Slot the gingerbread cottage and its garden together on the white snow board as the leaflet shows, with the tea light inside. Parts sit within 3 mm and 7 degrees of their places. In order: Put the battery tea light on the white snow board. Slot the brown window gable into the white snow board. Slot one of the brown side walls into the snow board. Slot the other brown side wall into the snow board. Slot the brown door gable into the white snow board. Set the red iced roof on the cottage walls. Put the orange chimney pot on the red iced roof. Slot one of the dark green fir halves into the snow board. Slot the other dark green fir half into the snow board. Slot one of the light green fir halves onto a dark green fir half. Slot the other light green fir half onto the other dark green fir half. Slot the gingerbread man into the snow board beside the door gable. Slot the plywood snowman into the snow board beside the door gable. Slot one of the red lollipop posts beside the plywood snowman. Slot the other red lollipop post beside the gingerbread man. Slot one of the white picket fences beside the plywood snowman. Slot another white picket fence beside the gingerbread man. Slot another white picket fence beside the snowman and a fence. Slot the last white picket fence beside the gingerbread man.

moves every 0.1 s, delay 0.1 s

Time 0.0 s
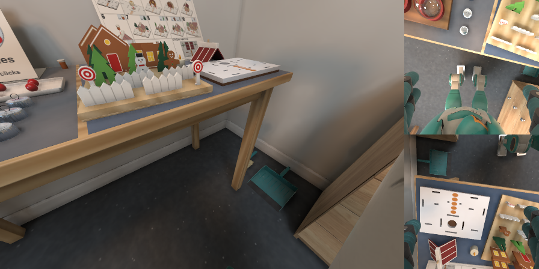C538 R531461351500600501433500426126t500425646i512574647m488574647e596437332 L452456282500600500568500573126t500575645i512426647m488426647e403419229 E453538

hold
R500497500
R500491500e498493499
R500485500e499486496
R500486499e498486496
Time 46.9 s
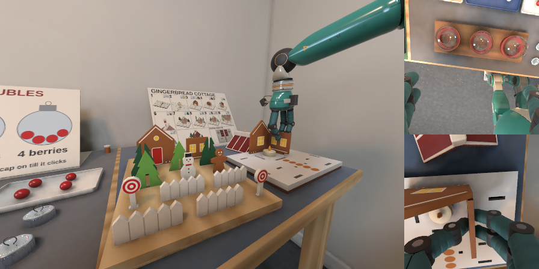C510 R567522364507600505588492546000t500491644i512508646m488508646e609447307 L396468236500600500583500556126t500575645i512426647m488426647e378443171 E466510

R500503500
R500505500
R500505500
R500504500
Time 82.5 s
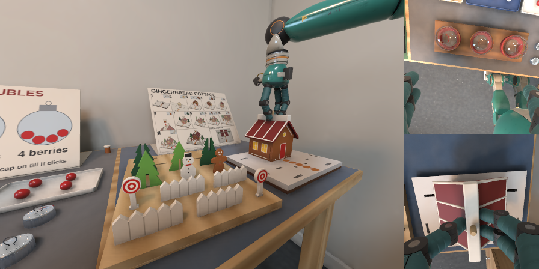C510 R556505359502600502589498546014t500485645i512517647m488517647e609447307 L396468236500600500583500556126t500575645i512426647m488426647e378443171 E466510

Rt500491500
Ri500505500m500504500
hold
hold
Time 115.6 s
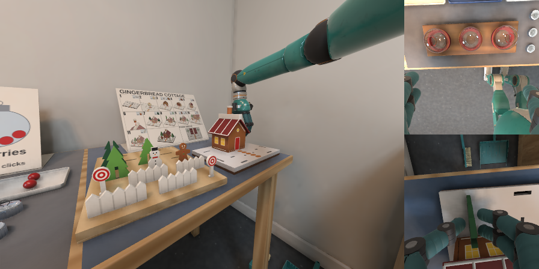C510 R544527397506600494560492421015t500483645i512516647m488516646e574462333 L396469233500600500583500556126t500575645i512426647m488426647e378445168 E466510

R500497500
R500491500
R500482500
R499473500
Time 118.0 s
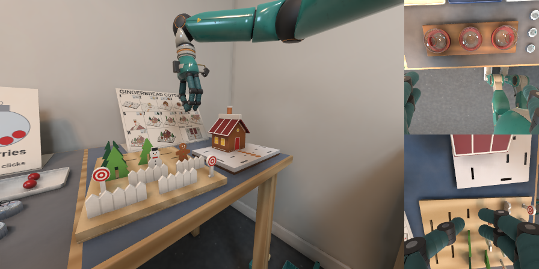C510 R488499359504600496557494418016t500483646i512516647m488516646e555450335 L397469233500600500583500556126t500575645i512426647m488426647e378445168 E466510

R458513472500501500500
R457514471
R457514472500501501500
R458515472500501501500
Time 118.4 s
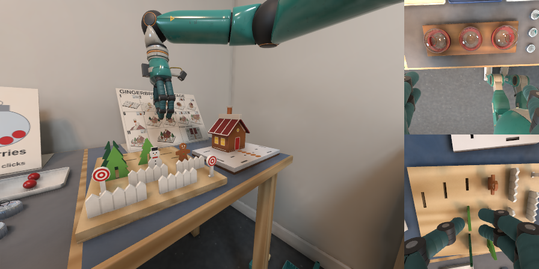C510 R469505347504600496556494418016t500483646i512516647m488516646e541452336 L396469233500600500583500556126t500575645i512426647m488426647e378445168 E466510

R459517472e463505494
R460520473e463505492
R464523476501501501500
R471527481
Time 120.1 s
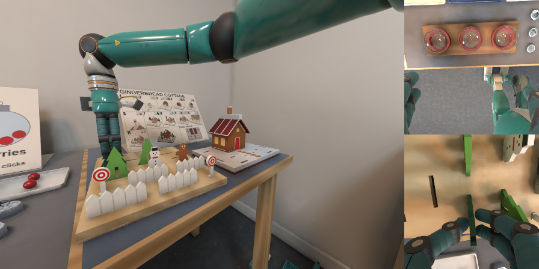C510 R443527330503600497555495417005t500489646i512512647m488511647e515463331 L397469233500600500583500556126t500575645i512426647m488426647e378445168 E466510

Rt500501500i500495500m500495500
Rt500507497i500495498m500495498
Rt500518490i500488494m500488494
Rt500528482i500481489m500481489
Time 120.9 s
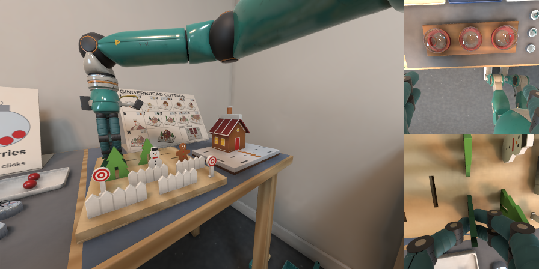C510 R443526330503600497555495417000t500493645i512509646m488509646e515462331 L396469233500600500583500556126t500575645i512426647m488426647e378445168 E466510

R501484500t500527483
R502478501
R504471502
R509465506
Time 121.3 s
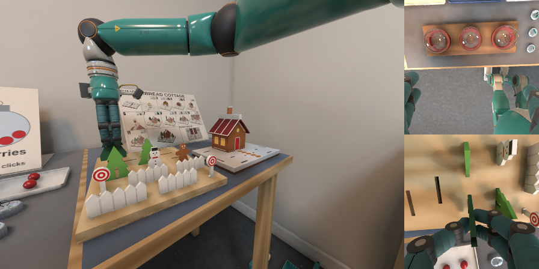C510 R444518330503600497555496417000t500493645i512508646m488509646e516459331 L397469233500600500583500556126t500575645i512426647m488426647e378445168 E466510

R517462511
R528468516499499499500
R537477521
R542487525499499499500
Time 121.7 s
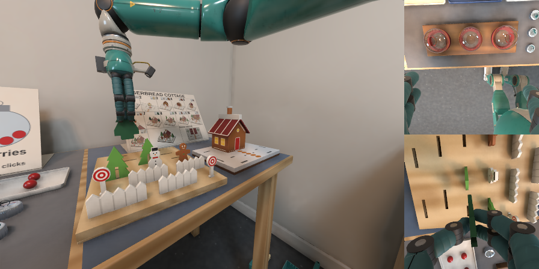C510 R453504336503600496556495417000t500493645i512508646m488509646e523452332 L397469233500600500583500556126t500575645i512426647m488426647e378445168 E466510

R544496527
R545502527500498499500
R546505527e541499503
R546506527499498500500
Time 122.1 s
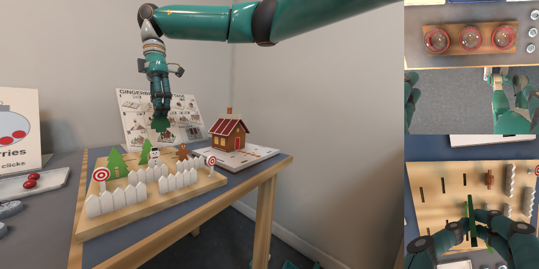C510 R472502347504600496557494418000t500493645i512508646m488509646e540451335 L396469233500600500583500556126t500575645i512426647m488426647e378445168 E466510

R545507527
R544510527500499499500
R543515526500499499500
R539519523500499499500
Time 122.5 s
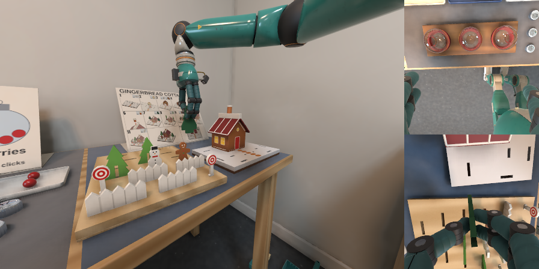C510 R492506359505600495559493419000t500493645i512508646m488509646e557452335 L396469233500600500583500556126t500575645i512426647m488426647e378445168 E466510

R532523519500499499500
R522524512
R511523507
R504519503
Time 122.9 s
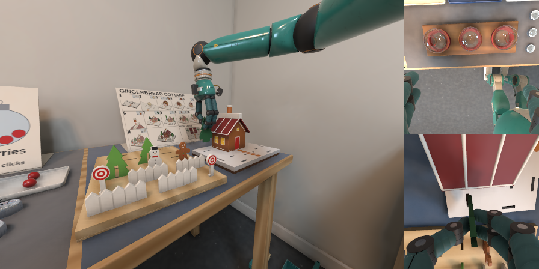C510 R504515366506600495560492420000t500493645i512508646m488509646e566456334 L396469233500600500583500556126t500575645i512426647m488426647e378445168 E466510

R501514501
R500508500500499500500
R500503500
hold
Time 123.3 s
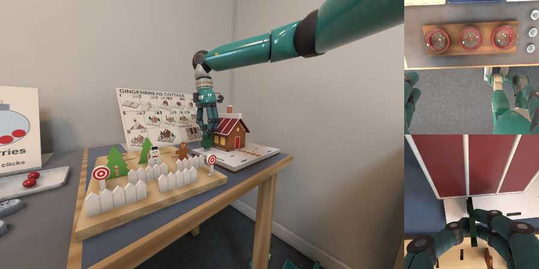C510 R505521366506600495560492421000t500493645i512508646m488509646e567458335 L396469233500600500583500556126t500575645i512426647m488426647e378445168 E466510

Rt500526484m500477488
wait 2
R500500500500501501500
R500501500501501501500
R500501500501500501500
R500501500501500501500
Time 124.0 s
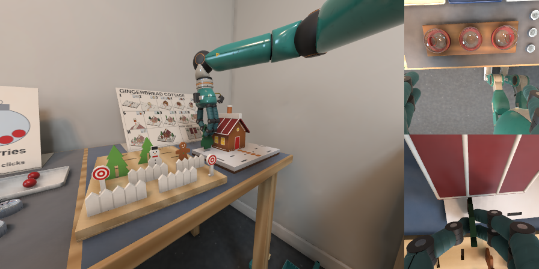C510 R505521366505600495560493420000t500492645i512508646m488509646e568458335 L396469233500600500583500556126t500575645i512426647m488426647e378445168 E466510

R500502500501500502500
R500503500
R500505500
R500506500
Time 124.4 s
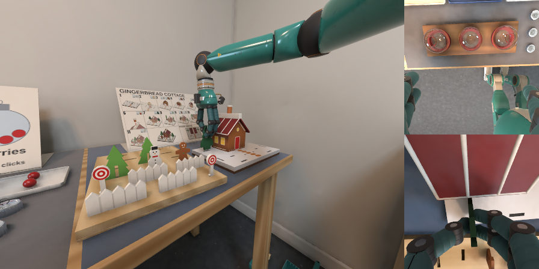C510 R505522366503600497560496420000t500492645i512508646m488509646e569458334 L396469233500600500583500556126t500575645i512426647m488426647e378445168 E466510

R500507500
R500505500
hold
hold
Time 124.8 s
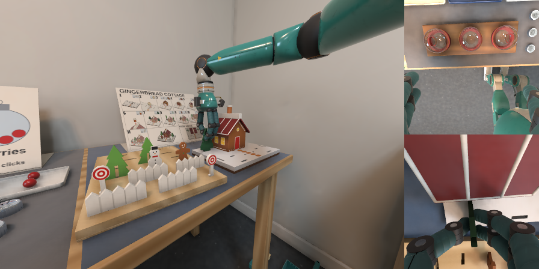C510 R505524366503600497560495420000t500492645i512508646m488509646e569459334 L396469233500600500583500556126t500575645i512426647m488426647e378445168 E466510

hold
R500503500e499498500
R500505500e499498500
R499505500
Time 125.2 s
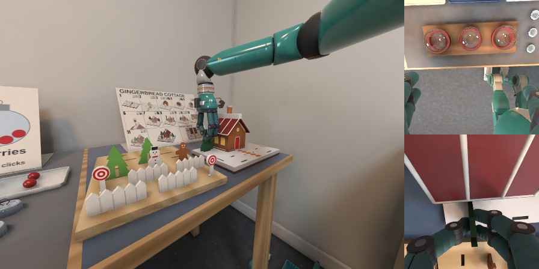C510 R505525366503600496560495420000t500492645i512508646m488509646e569459334 L396469233500600500583500556126t500575645i512426647m488426647e378445168 E466510

R500505500
hold
hold
R500502500500501500500t500514493i500489495m500488494
Rt500501500i500499500m500499500
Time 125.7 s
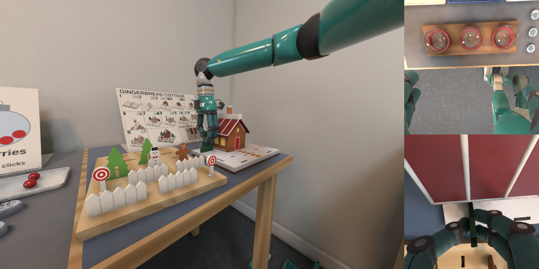C510 R505526366503600497560496420000t500493645i512508646m488509646e569459335 L396469233500600500583500556126t500575645i512426647m488426647e378445168 E466510

R500502500500500500500t500499500i500501500m500501500
Rt500497500i500503500m500502500
Rt500497500i500503500m500503500
Rt500493500i500506500m500506500
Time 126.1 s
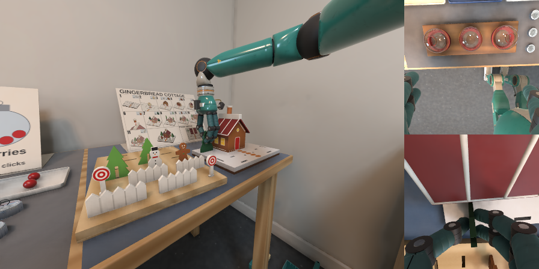C510 R505527366503600497560496420004t500490645i512511647m488511647e569459335 L396469233500600500583500556126t500575645i512426647m488426647e378445168 E466510

Rt500493500
Rt500495500m500503500
hold
hold
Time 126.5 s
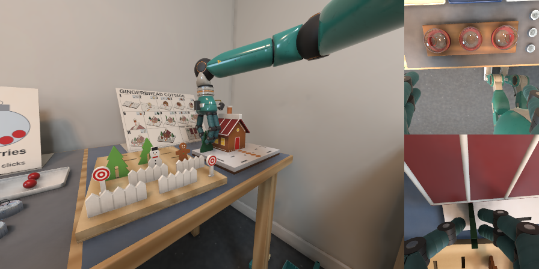C510 R505527366503600497560496420016t500483645i512516647m488516647e569459335 L396469233500600500583500556126t500575645i512426647m488426647e378445168 E466510

R500497500
R500491500
R499483499
R498475499500499501500
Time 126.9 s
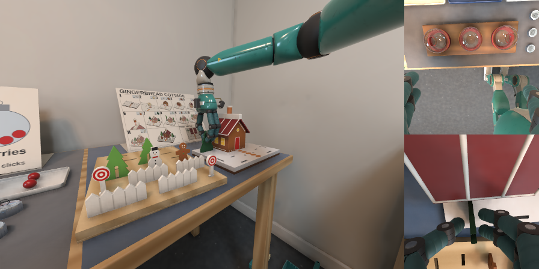C510 R505524366503600497560496420017t500482645i512517647m488516647e569459334 L396469233500600500583500556126t500575645i512426647m488426647e378445168 E466510

R495473497500496502500
R490476495499494503500
R485483493499492505500
R482493491498490506500
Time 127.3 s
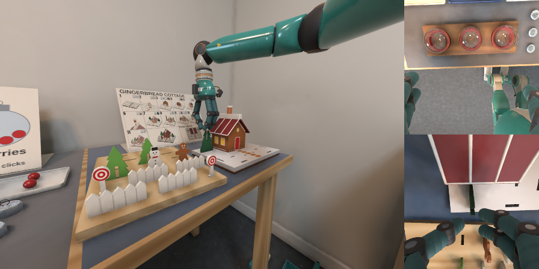C510 R501514365499600496565498424017t500482645i512517647m488516647e569456334 L396469233500600500583500556126t500575645i512426647m488426647e378445168 E466510

R479500489497488507500
R475504488497486509500
R473505487496485509500
R473506486496485509500
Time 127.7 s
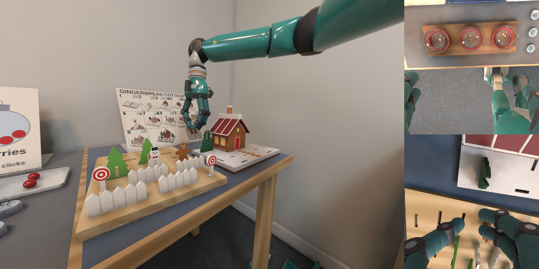C510 R491514360489599491578503438017t500482645i512517647m488516647e566457335 L397469233500600500583500556126t500575645i512426647m488426647e378445168 E466510

R473506487495485509500e488506503
R473506487495485508500e485506504
R473505487494485508500e482508504
R473505487494485508500
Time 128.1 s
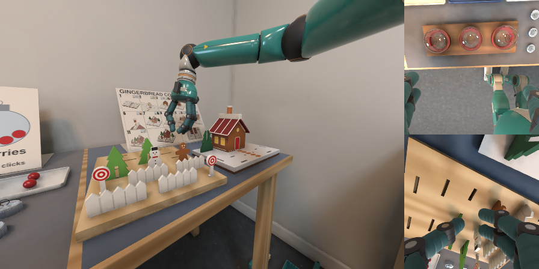C510 R479516353480596480590509457017t500482645i512517647m488516647e560460336 L396469233500600500583500556126t500575645i512426647m488426647e378445168 E466510

R475507488494486507500
R477509489494488506500
R481515491495490504500
R486523493496492503500
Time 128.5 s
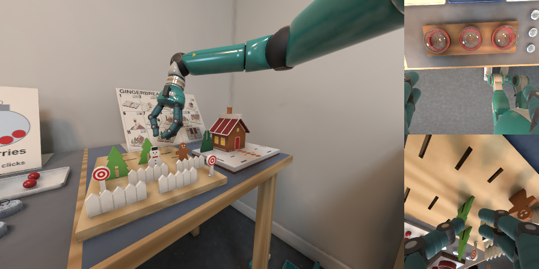C510 R469519348477592468595515474017t500482645i512517647m488516647e552465338 L396469233500600500583500556126t500575645i512426647m488426647e378445168 E466510

R491526496498495502500
R495524498499498502500
R498519499500499501500
R500514500
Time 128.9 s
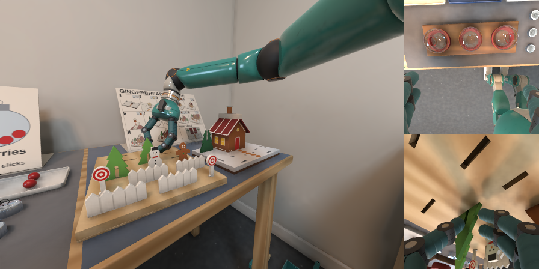C510 R465530346477590463597517480017t500482645i512517647m488516647e547471338 L397469233500600500583500556126t500575645i512426647m488426647e378445168 E466510

R500508501
R500504500
hold
hold
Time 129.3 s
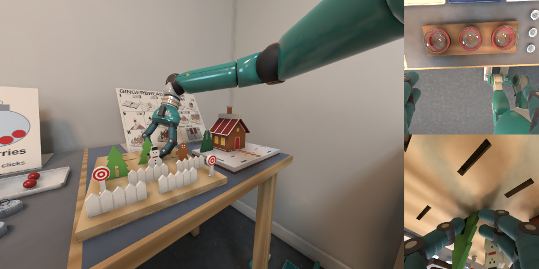C510 R465533346477590463597517480017t500482645i512517647m488516647e546473338 L397469233500600500583500556126t500575645i512426647m488426647e378445168 E466510

hold
Rt500505500i500495500m500495500
hold
Rt500505500i500495500m500495500
Rt500505500i500495500m500495500
Rt500505500i500495500m500495500
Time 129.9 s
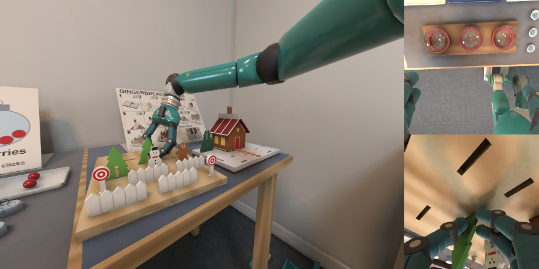C510 R465533346477590464597517480008t500487645i512512647m488512647e547473338 L396469233500600500583500556126t500575645i512426647m488426647e378445168 E466510

Rt500505500i500495500m500494500
Rt500503500i500495500m500497500
Rt500505497i500496498m500495497
Rt500516491i500489494m500487493
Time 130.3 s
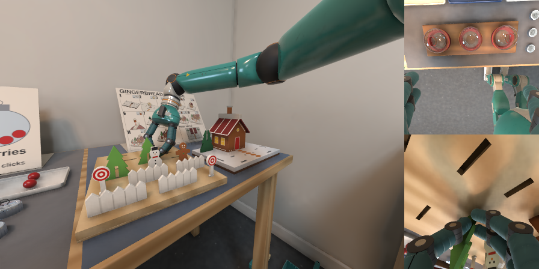C510 R465533346477590464597517480000t500491646i512507647m488508648e547473338 L396469233500600500583500556126t500575645i512426647m488426647e378445168 E466510

Rt500524484i500483490m500479488
R500497500t500524484i500484490m500477487
R500492500t500522486
R500487501t500521487m500476487
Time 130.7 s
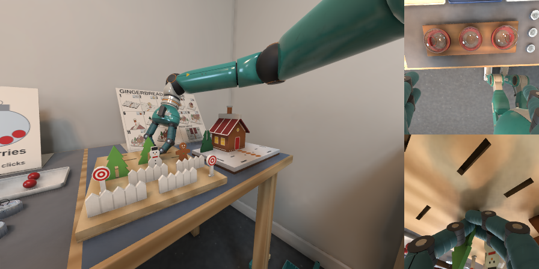C510 R465532346477590463597517480000t500496643i512500643m488508646e547473338 L396469233500600500583500556126t500575645i512426647m488426647e378445168 E466510

R501483501i500487493
R505478503500503500500
R511472505500506500500
R519468510500509500500
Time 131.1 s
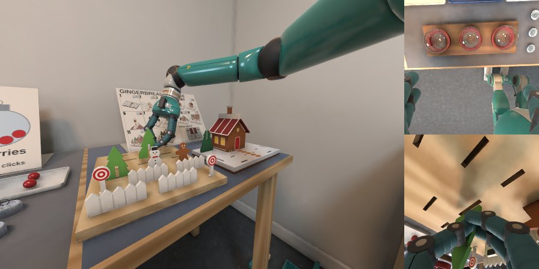C510 R466525347476590464596517479000t500496643i512500643m488508646e548470338 L396469233500600500583500556126t500575645i512426647m488426647e378445168 E466510

R528466515499513500500
R534468518499517500500
R537471520500519500500e538481491
R537474520500519500500
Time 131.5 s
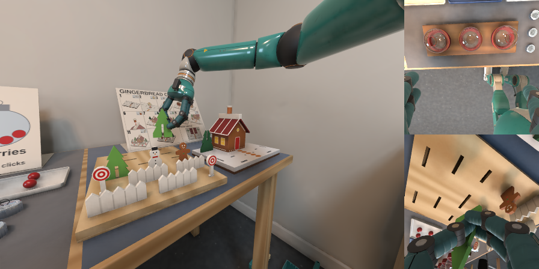C510 R477511353469590469590517460000t500496643i512500643m488508646e561463337 L397469233500600500583500556126t500575645i512426647m488426647e378445168 E466510

R537476520500518500500
R537479519499518499500
R537477520499519500500t500520488m500475486
R537476520500519500500
